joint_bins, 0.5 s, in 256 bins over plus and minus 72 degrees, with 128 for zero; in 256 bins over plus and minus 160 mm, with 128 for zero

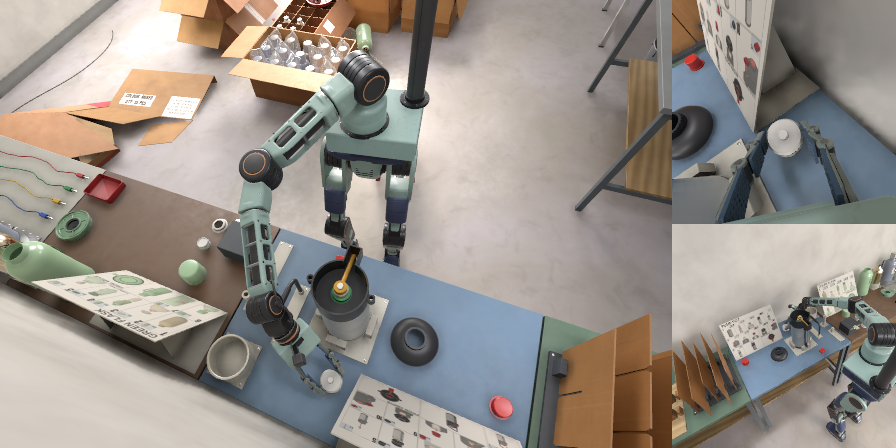R joints 44 104 84 65 109 -48 -49, 726 40 73, 33 54 -77, 85 -52 0, 56. Torso joints 442. Base. Camera 809 174 1071, -47 -20 -86, -24 97 -9

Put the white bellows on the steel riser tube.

139 109 130 149 129 126 153 86 128 128 128 128
